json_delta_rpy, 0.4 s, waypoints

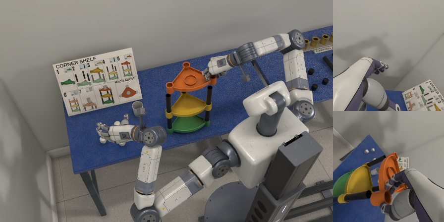R 413 -4 378, 35 -6 -94, 36 93 8, 27, tips 15 25 124, 24 67 125, 6 67 125, -10 42 56, -22 42 51. L 394 501 443, 89 -9 -45, -11 -99 -3, 96, tips 15 12 123, 21 -106 124, 4 -106 125, -13 -107 122, -28 -104 102. Base. Camera -434 703 1632, 51 -28 -81, -52 -86 -3

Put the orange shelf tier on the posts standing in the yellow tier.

{"right": {"position": {"x": -3.3, "y": 11.0, "z": -10.3}, "rotation": {"roll": 0.5, "pitch": -0.2, "yaw": -0.1}, "grip": 0.13, "thumb": {"thumb_x": 3.1, "thumb_y": 25.6, "thumb_z": -8.1}, "index": {"index_x": -1.8, "index_y": -13.4, "index_z": -4.2}, "middle": {"middle_x": -0.4, "middle_y": -13.7, "middle_z": -5.5}, "ring": {"ring_x": -0.5, "ring_y": -0.5, "ring_z": 0.7}, "little": {"little_x": 0.4, "little_y": 0.0, "little_z": -0.1}}, "left": {"position": {"x": -0.2, "y": -1.0, "z": 0.5}, "rotation": {"roll": 0.0, "pitch": 0.0, "yaw": -0.1}}}
